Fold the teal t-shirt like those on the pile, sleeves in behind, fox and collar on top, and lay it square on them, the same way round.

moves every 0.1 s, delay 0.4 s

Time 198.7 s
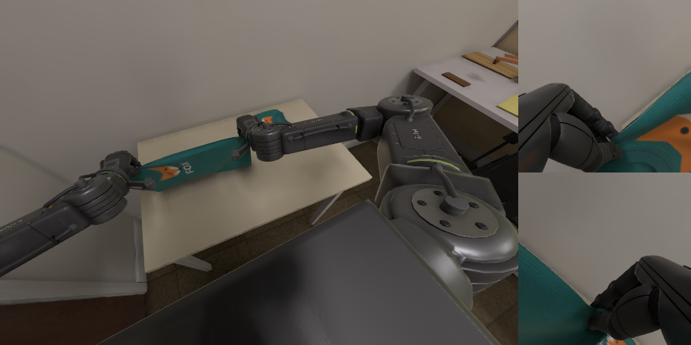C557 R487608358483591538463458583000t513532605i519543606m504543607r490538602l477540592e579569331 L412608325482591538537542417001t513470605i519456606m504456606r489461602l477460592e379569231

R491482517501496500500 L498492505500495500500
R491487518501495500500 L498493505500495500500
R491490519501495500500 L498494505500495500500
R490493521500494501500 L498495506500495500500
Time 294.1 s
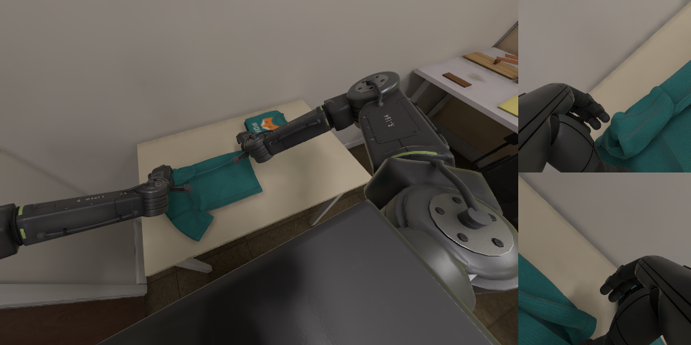C557 R485638368490597523460475588053t513507604i517572605m503572605r490573602l477575592e564562338 L424637331490597524540526412052t513493605i518428606m503428605r489427602l477425592e388563257

R494509465491500496500 L498513483490500495500
R494512469492500496500 L498516486491500496500
R495514476493500496500 L498517491493500497500
R497516483495500497500 L499518495495500498500
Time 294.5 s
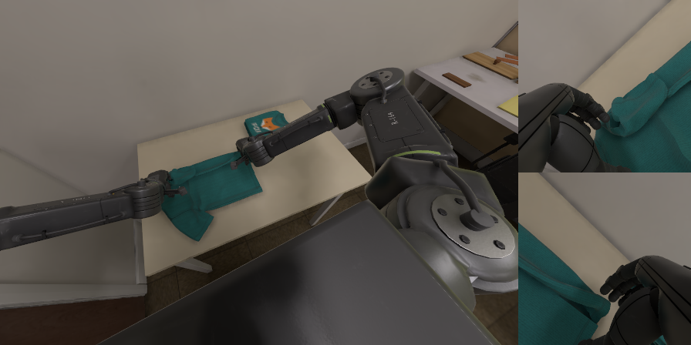C557 R485637357494599513459486590053t513507604i517572605m503572605r490573602l476576592e565560338 L424636324494599514541515410052t513493605i518428606m503428605r489427602l477425592e386559254

R498517489 L500517497
R499517494 L501516499
R499513497 L501511499
R500508498
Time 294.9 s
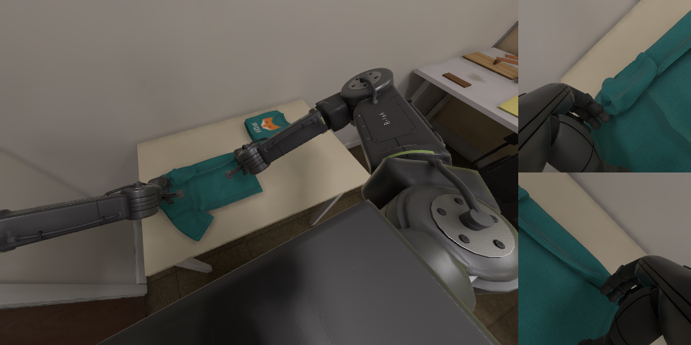C557 R484641348498600505459495591053t513507604i517572605m503572605r490573602l476576592e561561339 L424641320498600504542505409052t513493605i518428606m503428605r489427602l477425592e385559253

L500502499
hold
hold
hold
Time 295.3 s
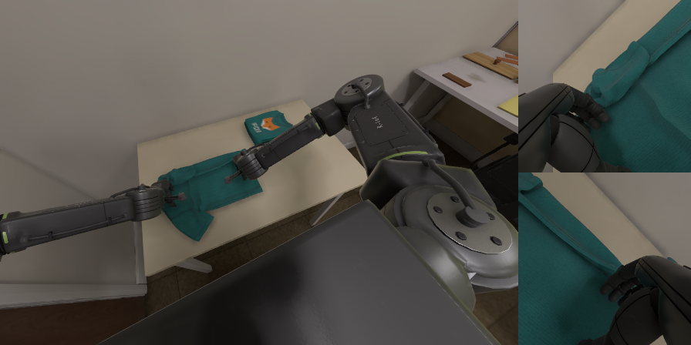C557 R483645346499600503458497591053t513507604i517572605m503572605r490573602l476576592e558564339 L424646319499600503542503409052t513493605i518428606m503428605r489427602l477425592e386562254

R500501499 L500501499
R500503499 L500503499
R500505499 L501505499
R500506499 L501506500e503501505
R501506499 L501506500
R501506499 L500505499
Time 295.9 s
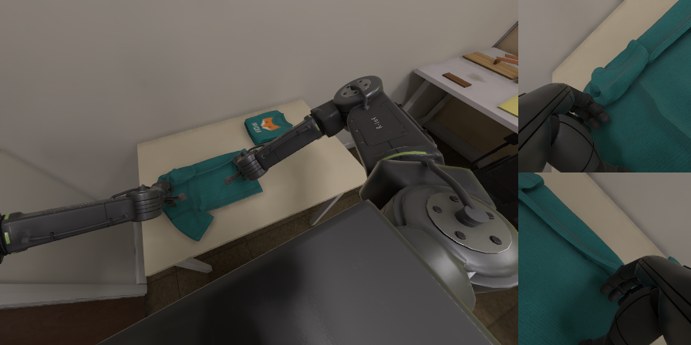C557 R483646346499600503458497591053t513507604i517572605m503572605r490573602l476576592e558565339 L424646319499600503542503409052t513493605i518428606m503428605r489427602l477425592e386562254

L499504498
L497502497
R501501500 L495501497
R501501500 L494501497
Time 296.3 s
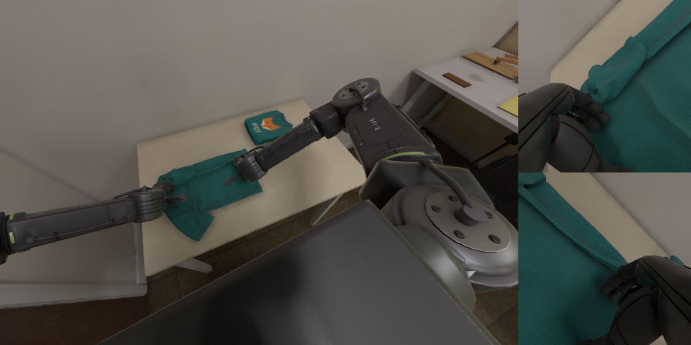C557 R483648346499600503458497591053t513507604i517572605m503572605r490573602l476576592e558566338 L424648319499600503542503409052t513493605i518428606m503428605r489427602l477425592e387563254

L493501496
R502501500500500500500 L492501496t499500500
Rt500499500 L492501495
L491501495
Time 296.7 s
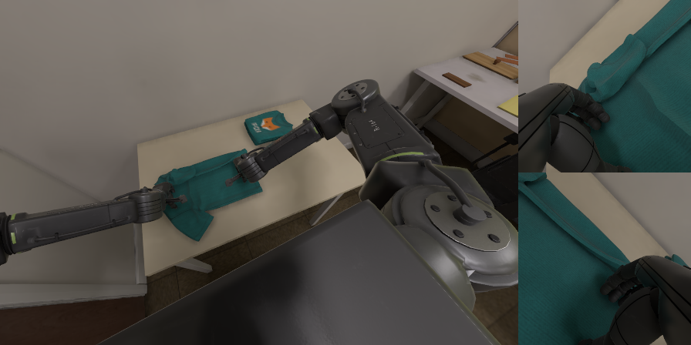C557 R483649346499600503458497591053t513507604i517572605m503572605r490573602l476576592e557567338 L423649319499600503542503409052t513493605i518428606m503428605r489427602l477425592e386563254

L492501495
L492501496t498500500
R502501500 L493501496
Rm500499500e498496501 L494501497
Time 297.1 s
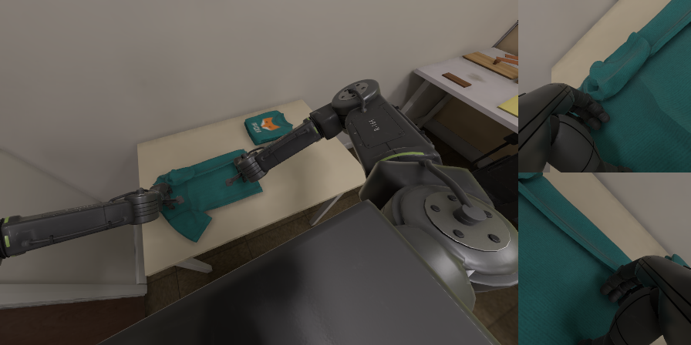C557 R484649346499600503458497591053t513507604i517572605m503572605r490573602l476576592e558567338 L421649318499600503542503409053t513493605i518428606m503428605r489427602l477425592e385563253

Rt499499501
Rt498499501 L497501498t497500500
R501501500
Rt497499500
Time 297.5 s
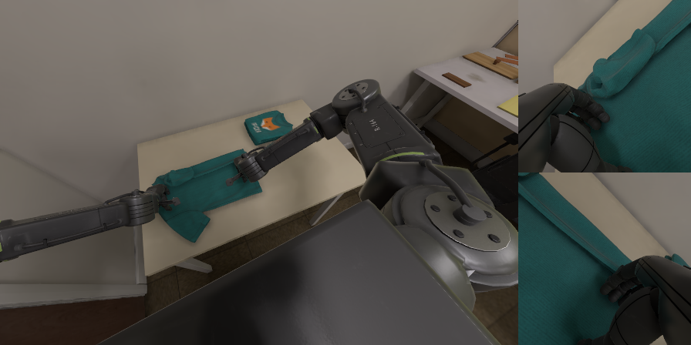C557 R484649346499600502458497591053t513507604i517572605m503572605r490573602l476576592e558567338 L419649317499600503542503409053t514494605i518428606m503428605r489427602l477425592e384563251

Rt498498500i500499501r500498500l501498500
Rt499505499i500495500m500498499r500493500l501492500
R501501500t500514498i500491499m500495499 L500499499t498498500i500502500m500503500r500503500l500503500
R500497499t500526495i500485498m500492499l500495500 L500494500t499495500i500504500m500505500r500505500l500506500
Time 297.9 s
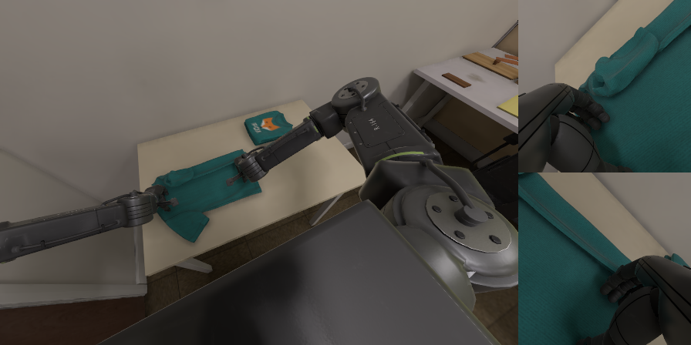C557 R484649347499600502458497591052t514507605i517572605m503572605r490573602l476576592e557566339 L418649317499600503542503409053t514494605i518428606m503428605r489427602l477425592e384563250

R500492499t502535490i500481496m500487498r500495500l500495500 L501488500m500505500r500505500
R499487499t502529490i500482496m500486498r500492500l500492500 L502483500t499496500i500504500m500505500r500505500l500505500
R500483498t501514495m500489499r500489500l500489500 L503480499t500496500i500505500
R501481497t499496503i500497501r500490500l500490500 L506480495t500494500i500503500r500505500l500505500e498487499
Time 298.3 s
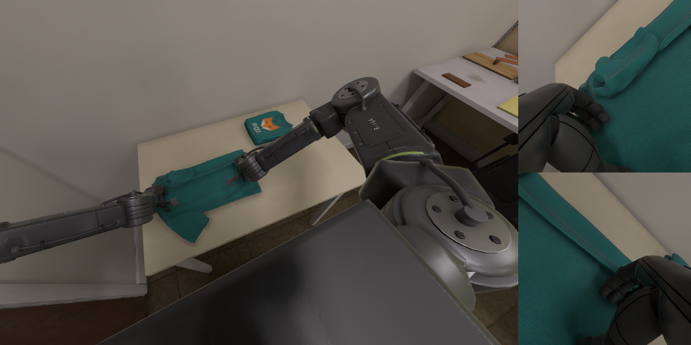C557 R484649347499600502458498591045t514510605i517567605m503569605r490567602l477569592e557566339 L418649317499600503542503409052t514493605i518429606m503429605r489428602l477426592e384563250

R502481496t497474508i500513503m500508502r500504500l500505500 L509481490t501480496i500510498m500505499r500505500l500505500
R506481493i500513503l500508500 L513482483t500498500i500502500m500501500r501500500l500499500
R508483492 L514485480t500504500i500498500r500498500
R507488493r500503500 L511489484r500498500
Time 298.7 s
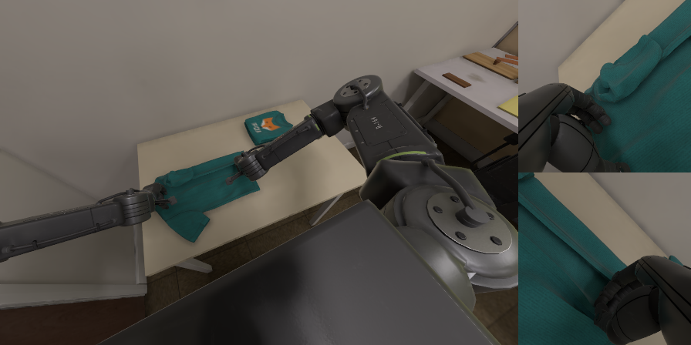C557 R484646346499600503458497591000t515543597i518550602m503554603r490558602l477560592e558564339 L418645317499600503542503409041t513488605i517434606m503435605r489434602l477433592e383561249

Li500498500m500499500
L503498496t500502500
R501499499
hold
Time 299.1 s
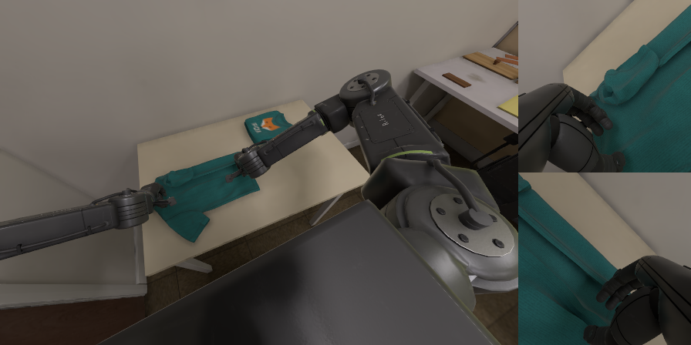C557 R485641345499600503458497591027t513521604i518560605m503561605r490561602l477563592e561561339 L421640314499600503542503409028t513478604i517439605m503437605r490437602l477436592e382558247

hold
R501501500 L504499503
R500502502 L508499508
R501504504 L513500513
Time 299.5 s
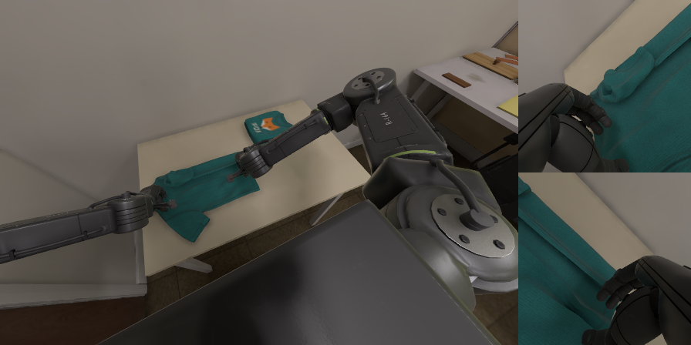C557 R486639344499600503458497591033t512517605i518562605m503562605r490563602l477564592e562561339 L423638311499600503542503409037t513485604i518436605m503436605r489436602l477434592e382557246

R501505505 L516501516
R501507504 L518502518
R501508504 L520502520
R501509503 L520503521e517505527
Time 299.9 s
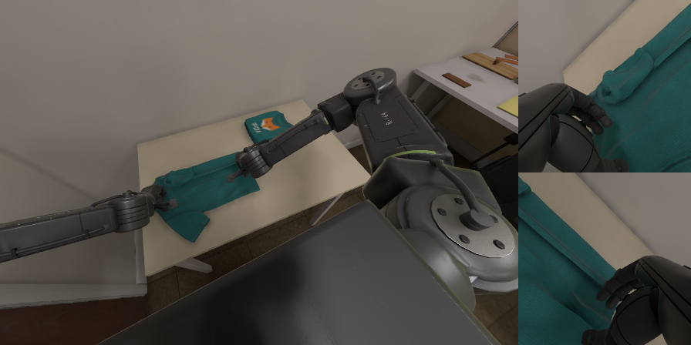C557 R486639344499600503458497591033t512517605i518562605m503562605r490563602l477564592e562561339 L423638311499600503542503409037t513485604i518436605m503436605r489436602l477434592e382557247

R501509503 L521504521e518505527
R501510502 L521505521500500500500e519504527
R501510500 L521507521
R501510499 L521508521
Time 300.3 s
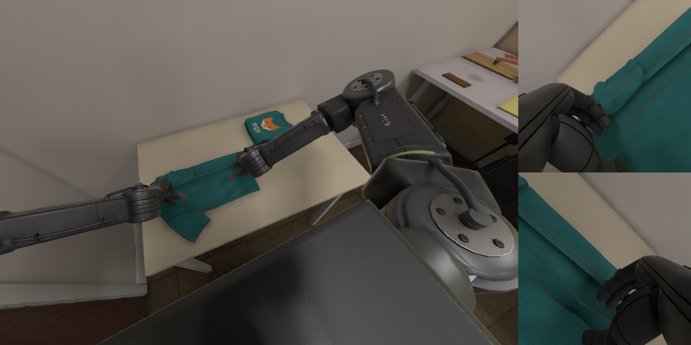C557 R486641346499600503458497591033t512517605i518562605m503562605r490563602l477564592e562562338 L428639317499600503542503409037t513485604i518436605m503436605r489436602l477434592e386559254

R501509499 L521511519
R500509500 L517514515
R500509499 L512516510
R500508499 L506517505
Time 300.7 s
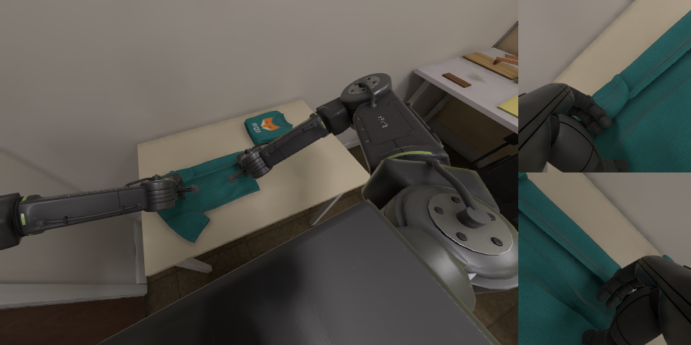C557 R486645347499600503458497591033t512517605i518562605m503562605r490563602l477564592e561564338 L434641324499600502542503409037t513485604i518436605m503436605r489436602l477434592e391561262

R500506499 L503517501
L501513500
R500502499
hold
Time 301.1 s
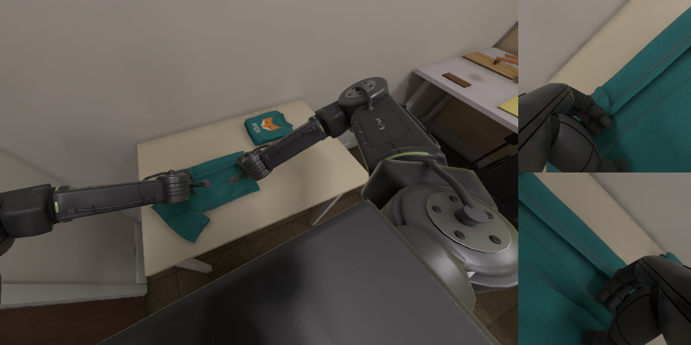C557 R486648347499600503458497591033t512517605i518562605m503562605r490563602l477564592e561565338 L440645329499600502542502409037t513485604i518436605m503436605r489436602l477434592e396564267

hold
Rt501499500
hold
Rt501497500i500502500m500502500r500502500l500502500 Lt500503500i500497500m500497500r500497500l500497500
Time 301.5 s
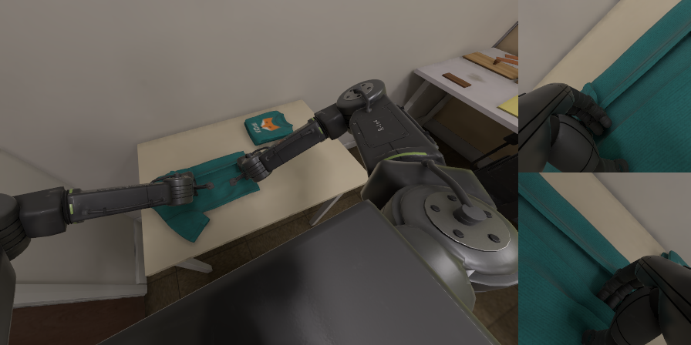C557 R486649347499600503458497591033t512517605i518562605m503562605r490563602l477564592e560566338 L441649330499600502542503409037t513485604i518436605m503436605r489436602l477434592e398568268

Rt501490500i500508500m500508500r500508500l500507500 L500500498t500510500i500491500m500491500r500491500l500491500
Rt501483500i500513500m500513501r500513500l500510500 Lt501517500i500487500m500487500r500487500l500488499
R501501498t501476499i500516500m500516501r500515500l500512498 L500500497t501517500
Rt501478498m500512500r500511500l501508498 L501501496t501514499i500495500
Rt501484497l500506498
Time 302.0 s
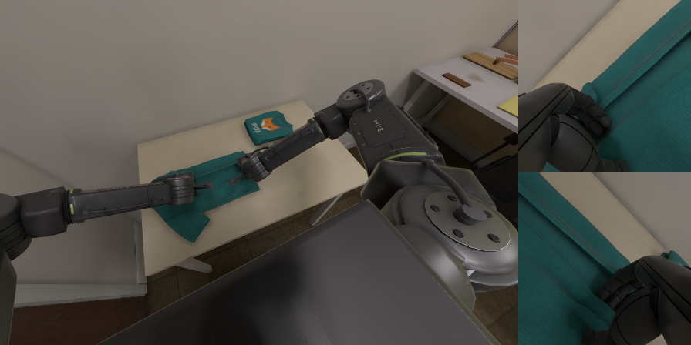C557 R486649347499600503458497591035t512516604i518563605m503563605r490564602l477566592e560567338 L440649330499600502542503409039t512486604i518434605m503434605r489434602l477432592e398568268

R501500498m500504499 L501500496t500504499e501497502
Rt500496499 L501500496t500495501i500502500m500501500r500504500l500502501e501497502
R501500498t500501500m500502500 Lt500487501i500505500m500503500r500506500l500504501e501497502
Rt499507502m501500500r500499500l500501500 L502500497t500481501i500508500m500505500
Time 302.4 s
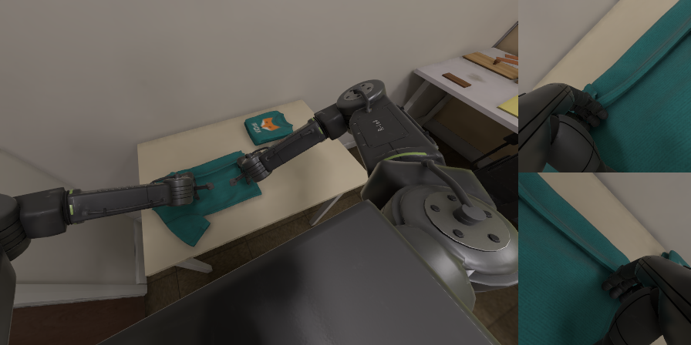C557 R486649347499600503458497591074t513493604i518580606m503579606r490580602l477578591e560567338 L441649330499600502542503409068t513504604i518423605m503423605r489422602l477423591e398568268

R500500498t499514503i500497500m500497500r500495500l500497501 L501500497t500485501r500504500l500503500
R500500498t500519503i500494500m500495500 L501501497t500491500i500504500m500504500r500505500l500504500
Rt500519502i500493501m500495500r500496500l500497501 L501501497i500503500m500504500r500507500l500506500
Rt500512501r500497500l500498501 Lt500499499i500503500m500504500r500506500l500506500
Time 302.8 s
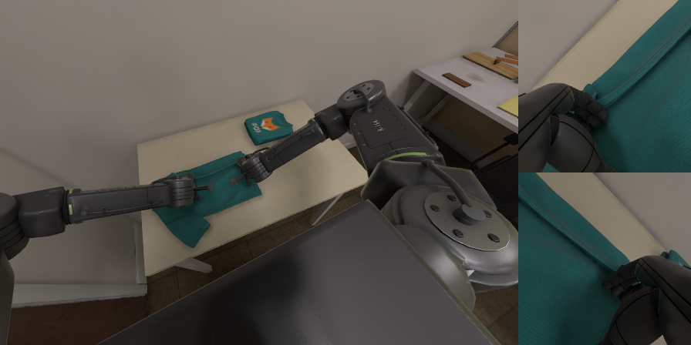C557 R487649346499600503458497591081t513488602i518581606m503582605r490581602l477580590e560567338 L441649329499600502542503409064t513501604i518425605m503424605r489426602l477425592e398567268

Rt500506500i500498500m500498500r500496500l500497501 Li500503500m500504500r500506500l500505500
R501501500t501501499i500500499l500497501 L500501499m500504500l500504500
Rt501500499i500501499r500497500l500497500 Li500502500r500504500l500503500
Rm500498500r500497500l500497500 Lm500503500l500503500
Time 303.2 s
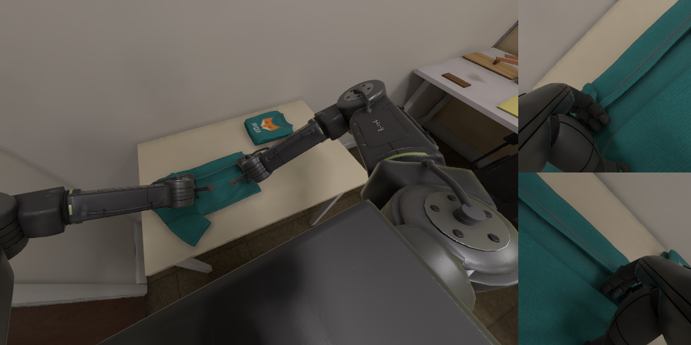C557 R486649346499600502458497591059t512504605i518575606m503577605r490576602l477577591e560567338 L441649328499600502542502409044t513488605i517432605m503430605r489433602l477432592e398567269

Rt500502500i500499500m500497500r500496500l500496500 Lr500502500
Rm500497500r500496500 Li500501500r500502500l500502500
Rt500501500i500498500l500498500 Lt500499500m500501500
Rm500498500 Li500501500m500501500
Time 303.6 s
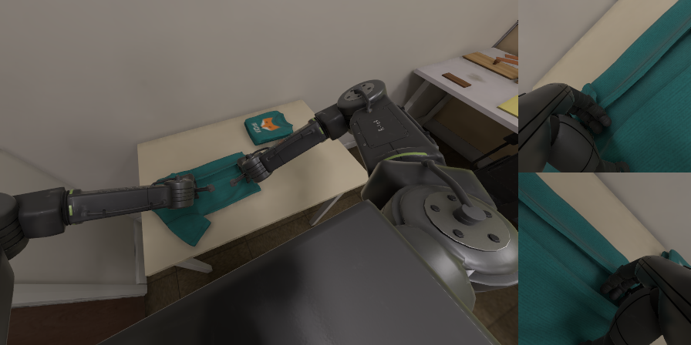C557 R487649346499600502458498591058t513505604i518574605m503576605r490572602l477573592e561567338 L442649328499600502542502409041t513488604i517435605m503434605r489439602l477437592e398567269

Rr500499500l500499500 Li500501500r500501500l500501500
R500500499r500499500l500499500 L500499499m500501500
R500495499t500502500i500499500m500499500l500499500 L500494499i500501500l500501500
R500489499r500499500e502493501 L500488499m500501500
R500484498m500499500r500499500l500499500e502488502 L500483497
R501481496t500499500i500502500m500503500r500508500l500504500 L501481494t500501500i500497500m500497500r500491500l500491500
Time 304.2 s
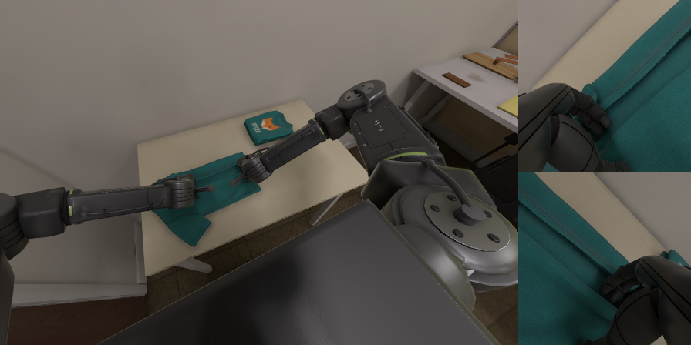C557 R487649346499600502458497591055t513505604i518572605m503572605r490568602l477569592e561567338 L442649328499600502542503409039t512488604i517436605m503436605r489441602l477439592e398567269

R503481493t500493500i500508500m500509500r500513500l500513498 L502481490t500507500i500491500m500491500r500485500l500485500
R504482492t500491500i500509500m500509500r500513500l500513497 L502483488t500511500i500487500m500486500r500486501l500484498
R503487493 L502488490r500488500
R502492495t500497500 L501493493t500506500l500496499
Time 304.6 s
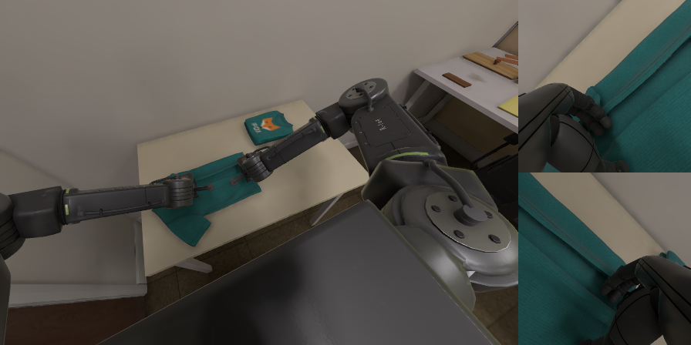C557 R487647346499600503458497591052t513506604i518572605m503571605r490566602l477568592e561565338 L442647328499600502542503409038t513487604i517437605m503437605r489442602l477440592e397566268

Rm500501500
hold
hold
R502498497t500504500i500498500m500497500r500499500l500497501 L500498493t500495500i500502500m500503500r500503500l500506501
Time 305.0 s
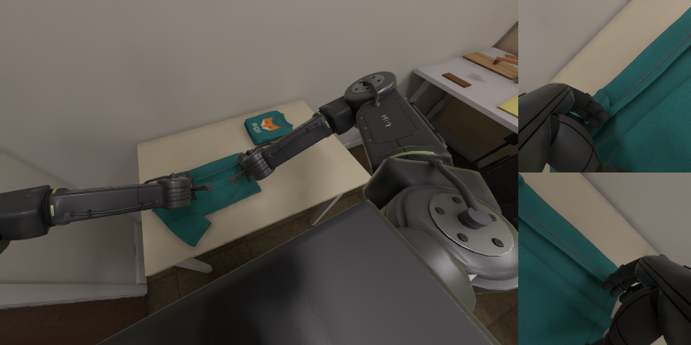C557 R488642344499600503458497591069t513499604i518580605m503580605r490580603l477580590e563562338 L442642325499600503542503409059t512496604i517425606m503424605r489426603l477424591e395563267

R504497494t500509500i500492500m500491500r500493499l500492502 L500497486t500490500i500508500m500509500r500508500l500509501
R506496492t500513500i500488500m500488500r500490500l500487502 L500496478t500497500i500503500m500505500r500506500l500504501
R507496490t500512500i500489500m500488500r500489500l499489500 L501495473t501489500i500505500r500506500l500502500
R508497488t500512500i500489500m500488500r500488500 L501495469t500498500i500501500m500502500r500502500l500503500e491498489
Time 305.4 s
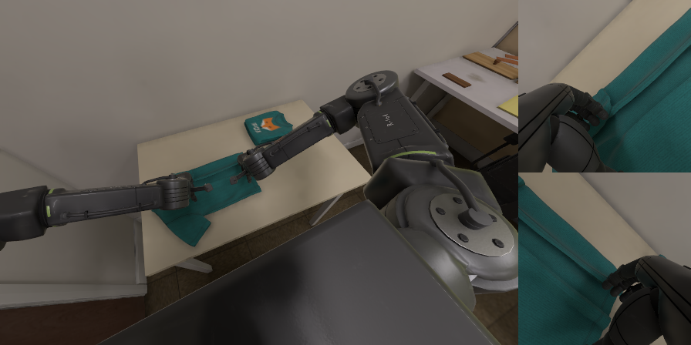C557 R488641343499600503458497591070t513498604i518581605m503581605r490581603l477580590e563562338 L442641324499600502542503409063t512499604i517423605m503423605r489422602l476421590e395563266

R508497486t500502500i500499500m500499500r500492500l500500499 L502496467t500495500i500504500m500505500r500505500l500504500e491498489
R509498485t501513498i500493499m500497499r500493500l500499500 L502497465i500505500e491500488
R510498485t500502500i500495500m500496500r500497500l500498500 L503498463t500499500i500502500m500501500e491503487
R510499485t500503500m500496500r500497500l500497500 L503499462t501486498i500507499m500503499e492505487
